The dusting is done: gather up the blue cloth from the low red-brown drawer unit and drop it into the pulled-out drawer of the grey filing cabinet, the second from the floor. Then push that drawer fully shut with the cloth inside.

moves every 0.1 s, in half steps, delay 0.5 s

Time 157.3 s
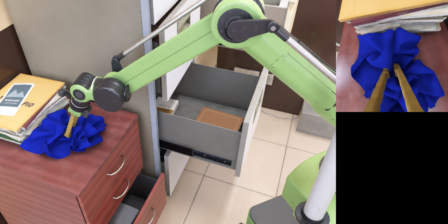C541 R395717466457590511526500597007e538586426

R498462501
R504436499
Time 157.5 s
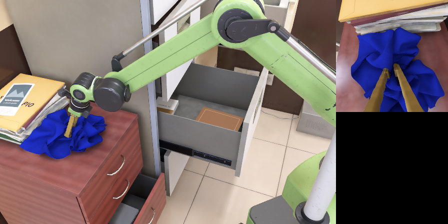C541 R395717466457590511526500597007e538586426

R512420496
R527408493
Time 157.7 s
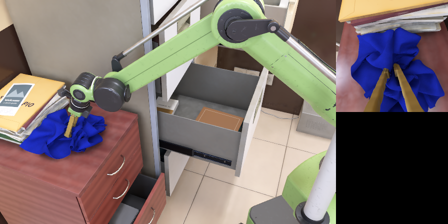C541 R395717466457590511526500597007e538586426

R541412492498502501500
R560420491496502501500
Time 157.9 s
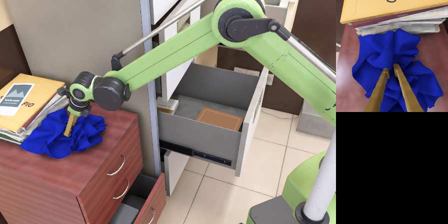C541 R395715466457589511526500597007e538586426

R569434490496502501500
R566450489496502501500
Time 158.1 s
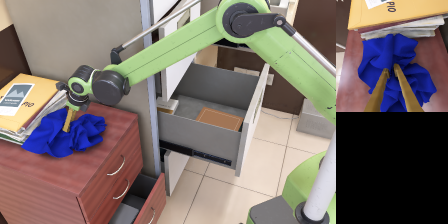C541 R396708466457589511526500597007e541583425

R556468489
R533484494497500500500
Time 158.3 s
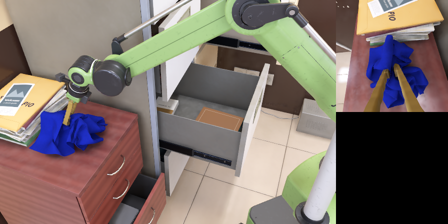C541 R399699465457589511526500597007e545577424

hold
hold
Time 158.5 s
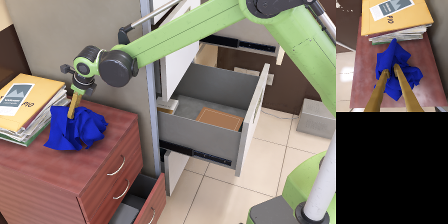C541 R406691465457590510527502596007e552570423

R500498497
hold
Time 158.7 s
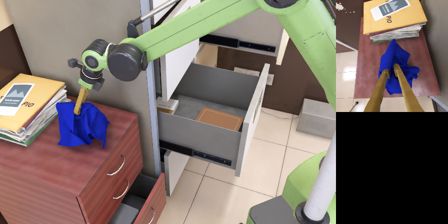C541 R412686464456589509528504596007e559564422

hold
hold
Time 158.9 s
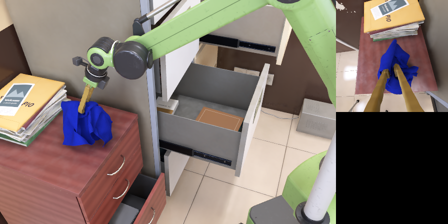C541 R415685463456589508528505596007e562561421

hold
hold
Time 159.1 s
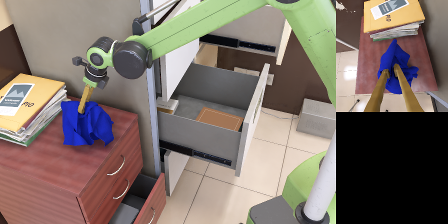C541 R415685463456590508528505596007e562561421

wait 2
R528488494497500500500
R559476492494502499500
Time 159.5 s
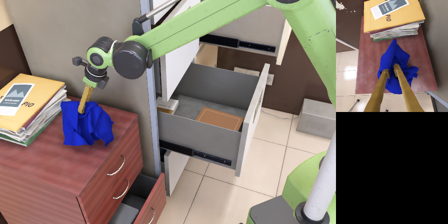C541 R415685463456590508528505596007e562561421

R587466491490502500500
R599468490488500501500
R609470493488500501500
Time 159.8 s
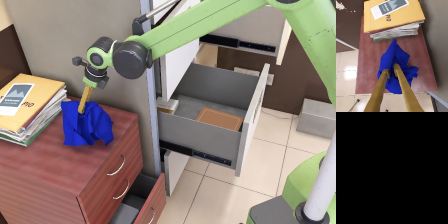C541 R415685463456590508528505596007e562561421

R609474493487500499500
R609480498484498499500
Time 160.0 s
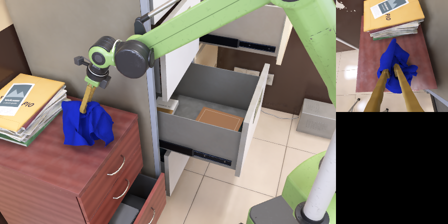C541 R419684463457590507528506596007e564560421

R612482501482498498500
R610480505482498498500
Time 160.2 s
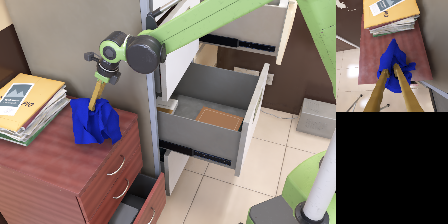C541 R431680462456590503528511595007e576553420

R609478508484498499500
R610476509486500498500
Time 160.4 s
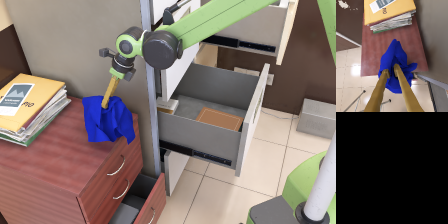C541 R440678461456590500528514595007e580550419

R608472513489500498500
R606468517493502497500
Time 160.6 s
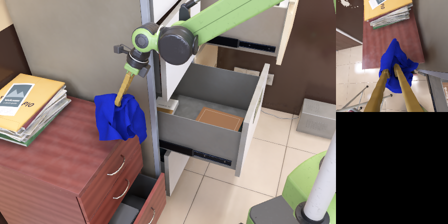C541 R452676461456589495528519594007e589546419

R605464523496504495500
R603464529501506494500
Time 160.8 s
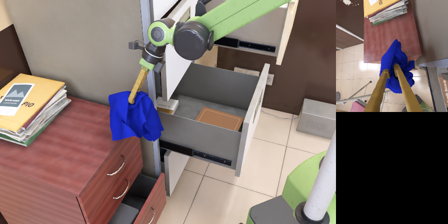C541 R463674462456589489527525593007e597543418

R598464540505508494500
R594468551510512493500
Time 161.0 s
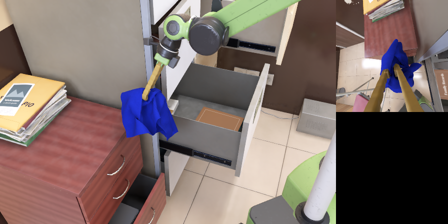C541 R475672463456588485527530591007e605540416

R587472563514512495500
R579480576515512497500
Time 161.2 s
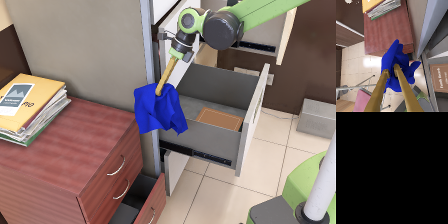C541 R486669465456588483528532591007e614538413

R573488588515514497500
R564504595516514495500
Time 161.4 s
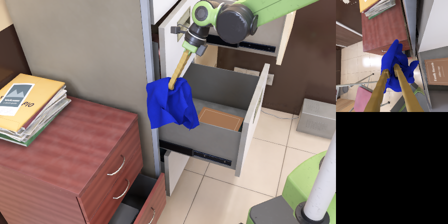C541 R497665469457589484531531590007e622537409

R556520595516514495500
R550542590515514494500
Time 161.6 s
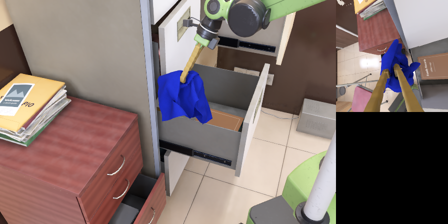C541 R509661476458590491536526590007e633536403

R544560582514514495500
R539576571511514495500
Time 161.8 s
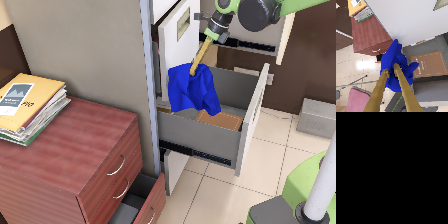C541 R515660483458591495539523589007e634536402

R536588560510512493500
R532594551508510494500
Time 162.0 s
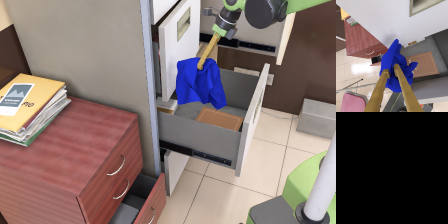C541 R521661492459591502543518588007e635536401

R527596544506510495500
R526598540505510494500
